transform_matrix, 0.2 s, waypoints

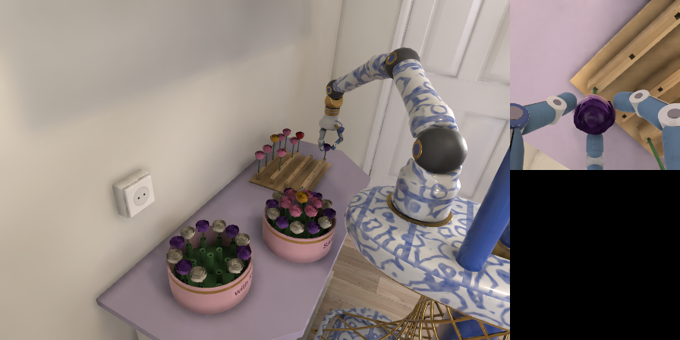R 457 -429 103, 0 0 -100, 95 30 0, 42, tips 0 -29 147, 25 14 146, -25 14 146. Base. Camera 96 815 725, 43 -74 -52, -86 -51 3
matrix: -0.302 0.953 0.004 0.457 0.953 0.302 -0.002 -0.429 -0.003 0.003 -1.000 0.103; gripper: 0.042; thumb: 0.000 -0.029 0.147; index: 0.025 0.014 0.146; middle: -0.025 0.014 0.146
base: 0.000 0.000 0.000

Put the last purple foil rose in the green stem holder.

matrix: -0.310 0.951 0.006 0.458 0.951 0.310 -0.002 -0.430 -0.004 0.005 -1.000 0.099; gripper: 0.028; thumb: 0.000 -0.022 0.147; index: 0.020 0.011 0.146; middle: -0.019 0.011 0.146
